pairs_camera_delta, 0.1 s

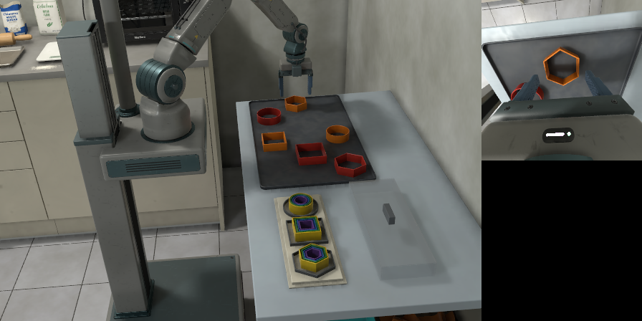R 200 -251 2064, 5 86 51, 100 -7 1, 90. Base. Camera 949, -6 -85 -52

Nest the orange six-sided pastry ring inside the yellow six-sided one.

position x=+1 y=+3 z=+7 rotation rx=+0.4 ry=+0.0 rz=-0.2 | base forward=+0 left=+0 turn_left=+0.0
